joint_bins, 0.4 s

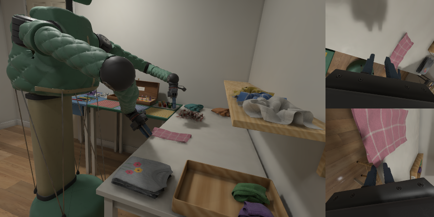R joints 78 13 -127 120 -161 96 42, 571 55 791, 75 -8 -65, 65 -7 76, 20. L joints 43 71 -59 122 -104 61 64, 644 337 917, 23 -35 -91, 27 -87 41, 30. Torso joints 749. Base. Camera 931 -849 1213, -29 92 -25, 94 32 8

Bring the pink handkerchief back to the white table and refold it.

129 128 129 129 129 128 127 0 128 128 128 128 128 128 128 70 128 128 128 128
